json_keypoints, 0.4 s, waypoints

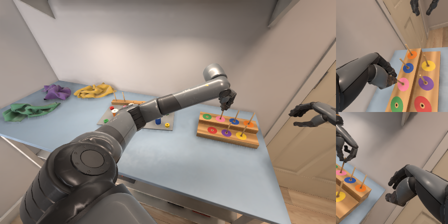R 758 -81 180, 23 44 -87, 71 53 46, 23, tips 17 27 123, 25 66 125, 6 66 125, -14 67 121. L 691 184 141, 3 -2 -100, -96 29 -4, 0, tips 17 -40 123, 24 -54 125, 6 -52 124, -13 -40 64. Base. Head 41 40. Camera 114 56 547, 58 50 -64, 66 -75 0
{"right": {"points": [730.2, -134.5, 283.5, 742.9, -92.5, 169.8, 773.3, -70.1, 189.4], "thumb": [16.9, 27.0, 123.3], "index": [25.3, 66.2, 124.6], "middle": [5.6, 65.8, 124.7], "ring": [-14.4, 67.0, 121.2]}, "left": {"points": [687.2, 186.6, 260.9, 681.2, 186.6, 140.7, 700.3, 180.8, 141.4], "thumb": [17.0, -40.1, 123.5], "index": [24.1, -54.0, 124.5], "middle": [5.6, -51.5, 124.3], "ring": [-13.2, -40.4, 64.2]}, "base": [0.0, 0.0, 0.000], "head": [0.715, 0.697]}

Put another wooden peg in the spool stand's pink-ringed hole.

{"right": {"points": [730.2, -134.3, 283.4, 742.8, -92.4, 169.6, 773.4, -69.9, 189.3], "thumb": [17.0, 26.9, 123.3], "index": [25.3, 65.9, 124.7], "middle": [5.6, 66.0, 124.7], "ring": [-14.9, 66.8, 121.2]}, "left": {"points": [687.6, 186.5, 248.6, 681.6, 186.4, 128.3, 700.7, 180.6, 129.0], "thumb": [17.4, -42.3, 122.9], "index": [24.1, -52.1, 123.9], "middle": [5.6, -50.5, 123.8], "ring": [-13.1, -40.4, 64.1]}, "head": [0.714, 0.697]}
